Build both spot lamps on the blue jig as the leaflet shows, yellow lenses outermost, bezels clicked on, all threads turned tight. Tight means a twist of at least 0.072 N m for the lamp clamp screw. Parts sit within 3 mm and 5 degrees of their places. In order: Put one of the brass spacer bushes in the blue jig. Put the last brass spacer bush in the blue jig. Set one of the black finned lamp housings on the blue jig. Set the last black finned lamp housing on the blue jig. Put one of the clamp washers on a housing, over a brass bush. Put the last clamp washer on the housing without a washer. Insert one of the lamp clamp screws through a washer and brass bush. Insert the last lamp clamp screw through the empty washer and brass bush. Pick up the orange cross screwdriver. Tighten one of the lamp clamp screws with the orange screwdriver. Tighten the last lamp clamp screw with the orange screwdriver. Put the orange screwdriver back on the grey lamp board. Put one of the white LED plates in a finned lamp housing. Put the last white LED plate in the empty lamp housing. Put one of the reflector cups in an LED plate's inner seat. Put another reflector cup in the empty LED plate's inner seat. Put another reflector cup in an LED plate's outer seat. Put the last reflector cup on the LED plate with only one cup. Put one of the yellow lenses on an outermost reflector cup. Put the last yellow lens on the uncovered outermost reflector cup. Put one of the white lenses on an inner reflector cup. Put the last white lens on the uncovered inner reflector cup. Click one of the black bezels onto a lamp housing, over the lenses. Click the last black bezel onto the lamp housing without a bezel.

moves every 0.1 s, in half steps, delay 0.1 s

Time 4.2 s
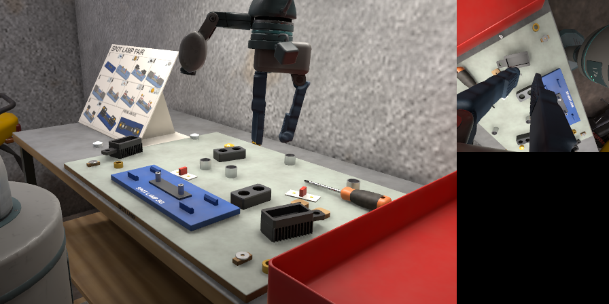C518 R513552412492599491400492501025e442434400

R493554405501434514500
R494562411501440514500
R495574423503452512500
R496580435502464510500
R495574458501480504500
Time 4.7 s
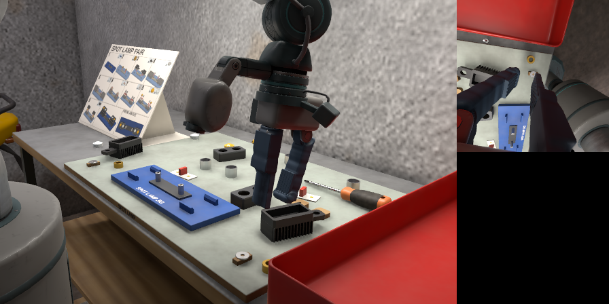C518 R512568387485598488419480445025e453439392

R495560479498492500500
R496538493
R500520498
hold
R498500498
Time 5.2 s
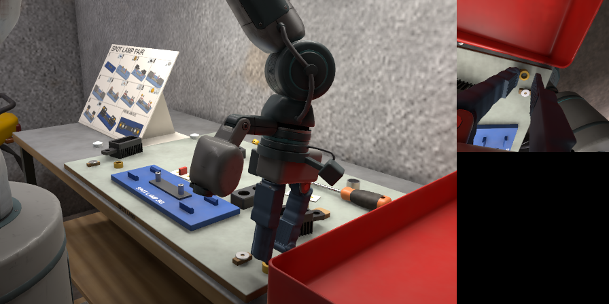C518 R512583381484598486425478438025e463445390

hold
hold
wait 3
R496494501
hold
hold
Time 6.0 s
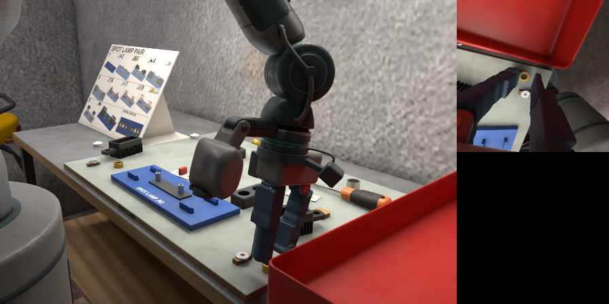C518 R512583381484598486425479438025e462445390

hold
R497508503502500500500
R494518508
R495522505
R497522503
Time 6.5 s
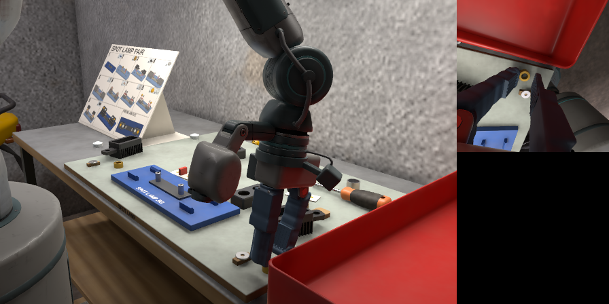C518 R511585382484598487425479438025e463446390

R498516500
R498508500
hold
R496502499
R496502499500500500490
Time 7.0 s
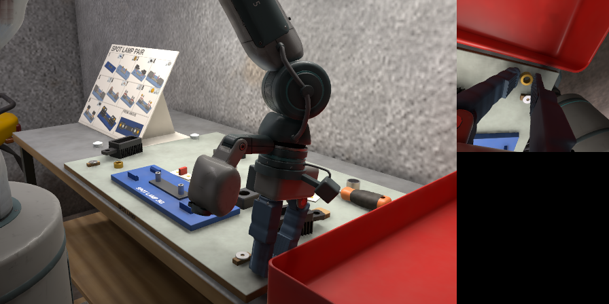C518 R511589382484598487425479438025e466448390

hold
hold
hold
hold
R496498501500500500492
